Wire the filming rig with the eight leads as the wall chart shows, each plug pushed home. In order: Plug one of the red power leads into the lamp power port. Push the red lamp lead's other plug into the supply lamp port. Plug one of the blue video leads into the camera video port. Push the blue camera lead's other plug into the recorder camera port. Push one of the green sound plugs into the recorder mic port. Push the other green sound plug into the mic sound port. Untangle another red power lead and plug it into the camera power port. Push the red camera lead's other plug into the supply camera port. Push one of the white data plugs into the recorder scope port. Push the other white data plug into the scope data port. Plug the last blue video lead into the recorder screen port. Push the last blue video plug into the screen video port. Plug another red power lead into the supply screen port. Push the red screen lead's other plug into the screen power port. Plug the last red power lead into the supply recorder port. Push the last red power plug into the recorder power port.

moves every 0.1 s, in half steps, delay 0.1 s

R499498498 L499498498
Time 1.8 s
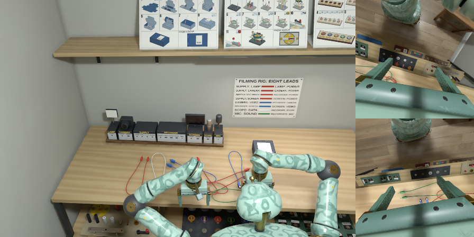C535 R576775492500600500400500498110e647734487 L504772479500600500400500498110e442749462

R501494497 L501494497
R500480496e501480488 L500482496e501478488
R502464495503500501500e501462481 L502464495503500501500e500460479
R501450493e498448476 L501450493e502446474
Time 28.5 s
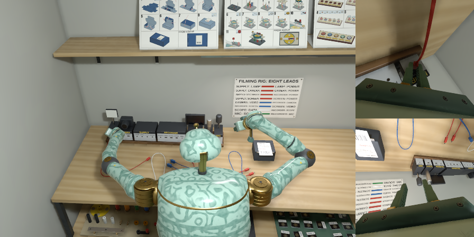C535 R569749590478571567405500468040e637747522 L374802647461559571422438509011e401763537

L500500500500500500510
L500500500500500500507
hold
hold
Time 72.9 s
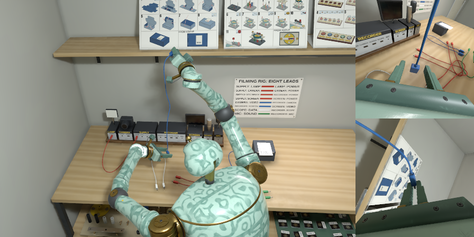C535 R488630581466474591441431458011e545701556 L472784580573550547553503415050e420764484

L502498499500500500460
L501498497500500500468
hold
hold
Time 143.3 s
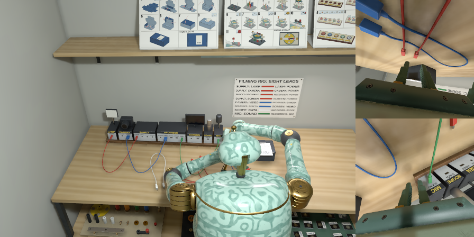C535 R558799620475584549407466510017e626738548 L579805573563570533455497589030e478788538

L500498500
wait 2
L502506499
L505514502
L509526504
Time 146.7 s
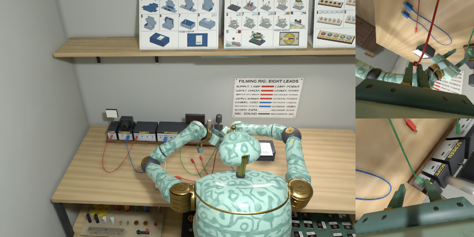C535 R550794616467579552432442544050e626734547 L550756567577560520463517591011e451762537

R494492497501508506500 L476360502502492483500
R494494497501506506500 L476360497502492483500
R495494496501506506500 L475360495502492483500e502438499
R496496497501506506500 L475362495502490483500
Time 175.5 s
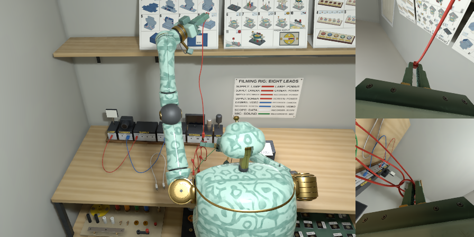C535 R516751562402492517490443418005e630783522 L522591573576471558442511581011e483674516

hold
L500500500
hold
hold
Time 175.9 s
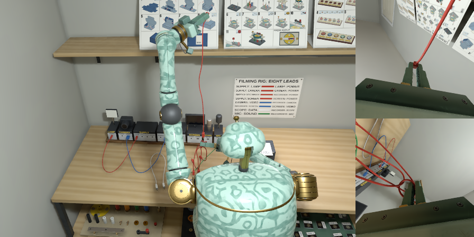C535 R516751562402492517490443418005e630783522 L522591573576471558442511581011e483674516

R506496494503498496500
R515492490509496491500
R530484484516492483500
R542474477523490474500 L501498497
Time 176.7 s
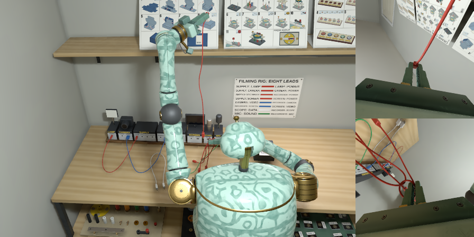C535 R528743556402514511485465407006e643767528 L522591573576471558442511581011e483674516

R557424479525498471500
R559424484523502474500
R570432490519506476500
R580442493515508478500
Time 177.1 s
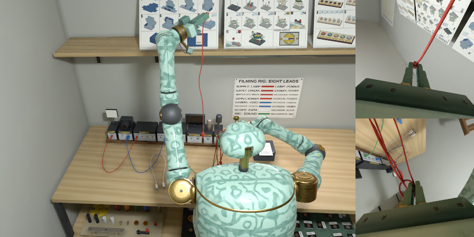C535 R540728551407533514481487403006e653746530 L522591573576471558442511581011e483674516

R590454499510512481500
R595466504506514486500
R600476508502514487500
R600484510500514491500
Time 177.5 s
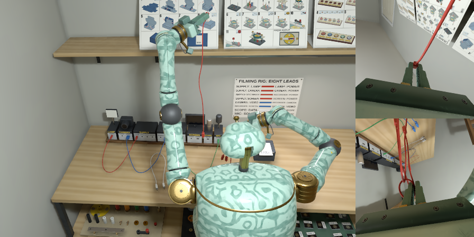C535 R558718551414544525472499404005e665733522 L522591573576471558442511581011e483674516

R601490511498516492500
R601496514496516493500
R602500516497516495500
R602504516497518495500
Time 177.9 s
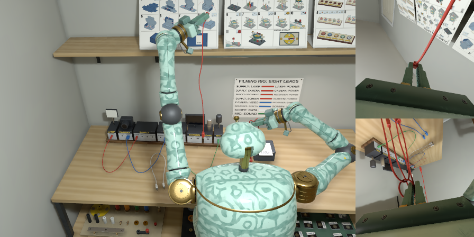C535 R579716553420549534461500408005e677731509 L522591573576471558442511581011e483674516

R602506516497518495500
R602508516497518495500
R600512517498518496500
R598514518498518496500
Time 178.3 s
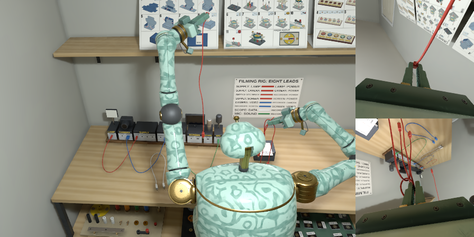C535 R601718557426552543450500413005e685731494 L522591573576471558442511581011e483674516

R598514518495518496500
R598514518497518495500
R593516516498518496500
R584516514498516496500
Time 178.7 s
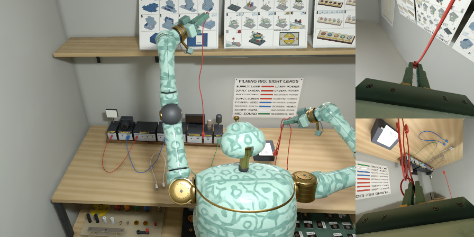C535 R622721561434555551439500421005e689731481 L522591573576471558442511581011e483674516

R569512511498514496500
R552510508499512498500
R535508506499508498500
R522504504
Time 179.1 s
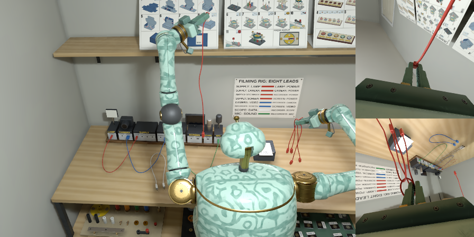C535 R637724564440557556431500427005e690729474 L522591573576471558442511581011e483674516

R510500502500502500500
hold
hold
hold
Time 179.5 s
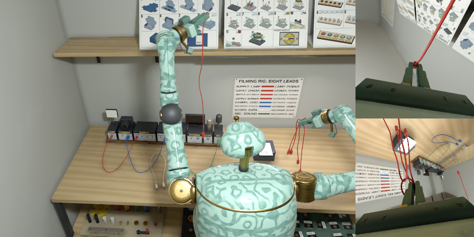C535 R640725565441557557430500429005e690729473 L522591573576471558442511581011e483674516

hold
hold
hold
hold
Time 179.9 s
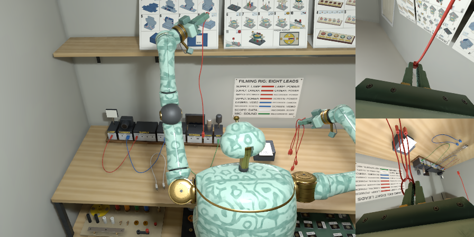C535 R640725565441557557430500429005e690729473 L522591573576471558442511581011e483674516

hold
hold
hold
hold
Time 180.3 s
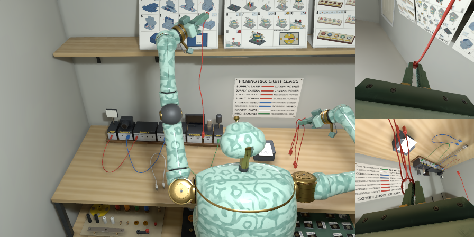C535 R640725565441557557430500429005e690729473 L522591573576471558442511581011e483674516

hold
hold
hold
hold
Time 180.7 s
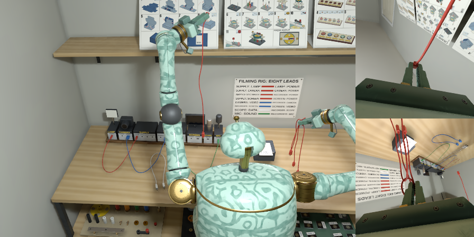C535 R640725565441557557430500429005e690729473 L522591573576471558442511581011e483674516

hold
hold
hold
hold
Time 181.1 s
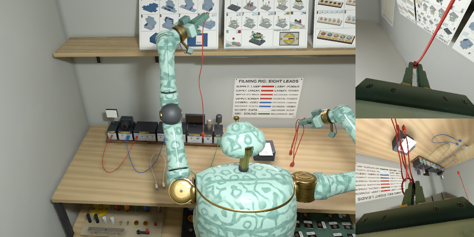C535 R640725565441557557430500429005e690729473 L522591573576471558442511581011e483674516

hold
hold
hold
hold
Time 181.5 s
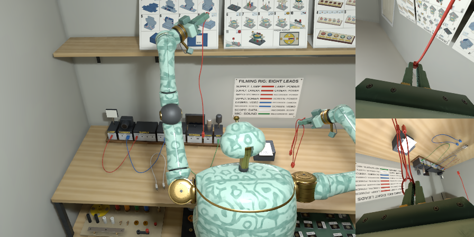C535 R640725565441557557430500429005e690729473 L522591573576471558442511581011e483674516

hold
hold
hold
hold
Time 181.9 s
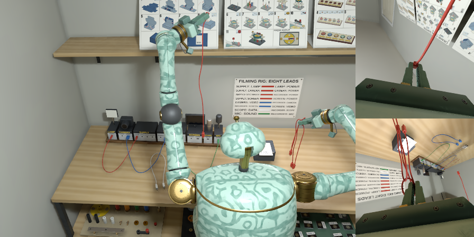C535 R640725565441557557430500429005e690729473 L522591573576471558442511581011e483674516

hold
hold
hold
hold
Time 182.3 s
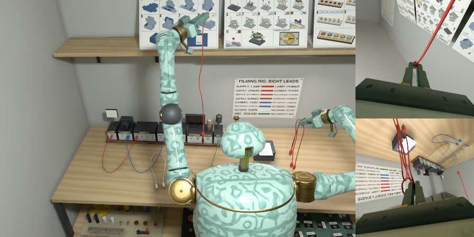C535 R640725565441557557430500429005e690729473 L522591573576471558442511581011e483674516

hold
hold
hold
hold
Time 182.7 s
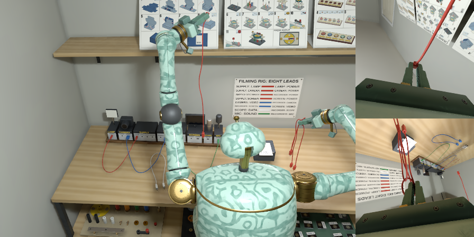C535 R640725565441557557430500429005e690729473 L522591573576471558442511581011e483674516

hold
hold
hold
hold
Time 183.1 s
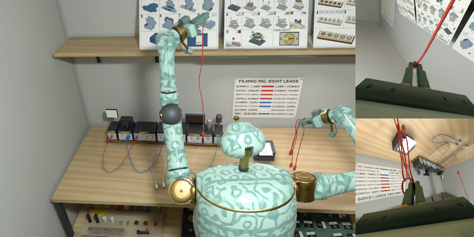C535 R640725565441557557430500429005e690729473 L522591573576471558442511581011e483674516

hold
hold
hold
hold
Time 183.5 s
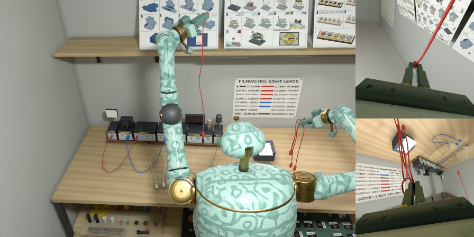C535 R640725565441557557430500429005e690729473 L522591573576471558442511581011e483674516

R501510502499500498500
R503524501495498496500
R503548496493492490500
R501568488488488486500
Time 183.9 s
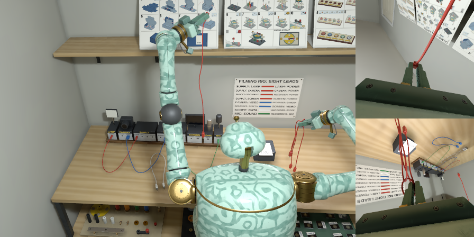C535 R640728565442559556431500428005e690729473 L522591573576471558442511581011e483674516

R497576472487486484500
R491570457487484484500
R487562446487482484500
R484558441487482484500
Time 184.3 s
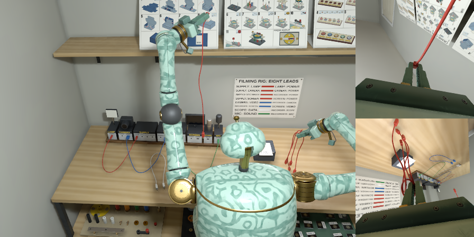C535 R639744559444570544439501421005e690729470 L522591573576471558442511581011e483674516

R480558441488480486500
R478558446490480485500
R476562451490480485500
R474564460492480486500
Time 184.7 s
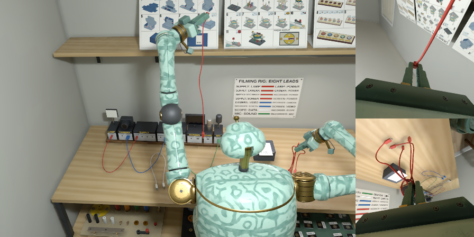C535 R634757547448579530451501413005e690727465 L522591573576471558442511581011e483674516

R469566467492480486500
R463566474492482486500
R458564481493484488500
R456562485496484488500
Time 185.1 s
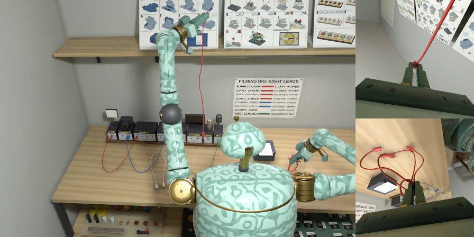C535 R627771541453586519463500407005e691729467 L522591573576471558442511581011e483674516

R451560490497484490500
R451556492497486490500
R447556494499486489500e486538559
R445554495499486489500e483538561
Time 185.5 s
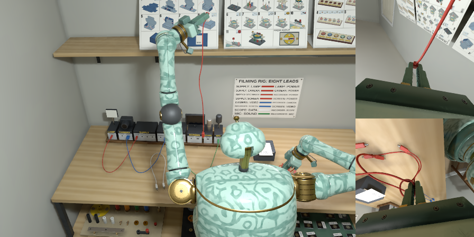C535 R617784539457590512473500404005e690736477 L522591573576471558442511581011e483674516

R444552496499486489500
R441550495497488490500
R441548495500488491500
R439544496500486491500
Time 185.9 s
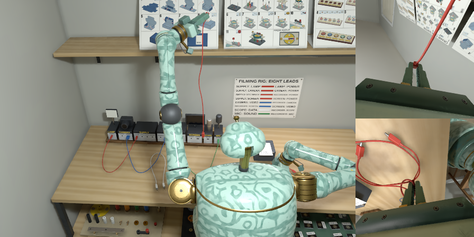C535 R605795539463593506483500401005e685745491 L522591573576471558442511581011e483674516

R435540496500484491500
R434534499501486493500
R436530500501488493500
R442528497500488496500
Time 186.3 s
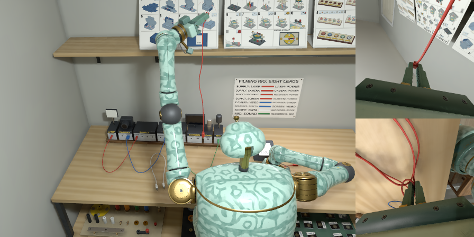C535 R591804538468595502493500400005e676755505 L522591573576471558442511581011e483674516

R453526498500490496500
R465524498
R478516501502498499500
R488512499
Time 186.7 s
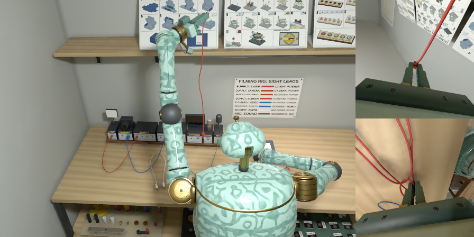C535 R582809538471596500499500400005e667761513 L522591573576471558442511581011e483674516

hold
R499500498
hold
hold
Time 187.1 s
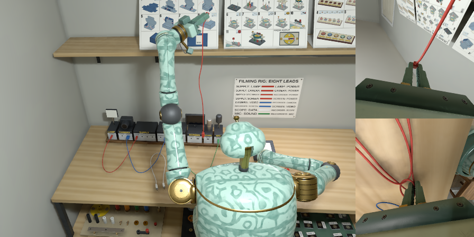C535 R581810538471596501499500400005e665762514 L522591573576471558442511581011e483674516

hold
hold
hold
hold
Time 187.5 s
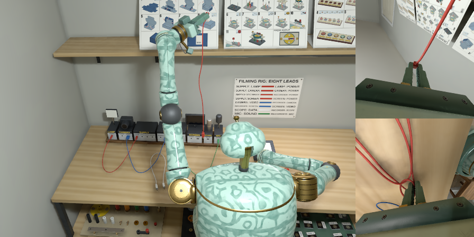C535 R581810538471596501499500400005e665762514 L522591573576471558442511581011e483674516

hold
hold
hold
hold
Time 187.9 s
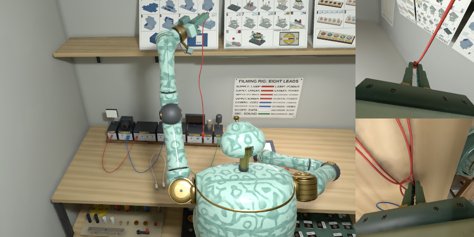C535 R581810538471596501499500400005e665762514 L522591573576471558442511581011e483674516

R499500498500500500510
hold
hold
R500498500
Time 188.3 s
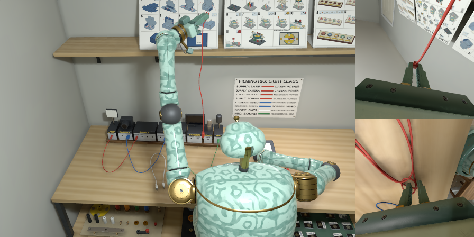C535 R581810538471596501499500400015e665762514 L522591573576471558442511581011e483674516

hold
R502492499
R504482500
R509466500
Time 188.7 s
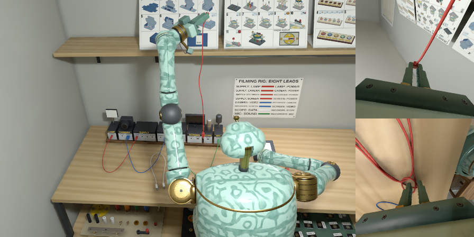C535 R581809538471596501499500400015e665762514 L522591573576471558442511581011e483674516

R513454500
R515450499
R515450499
R513454500
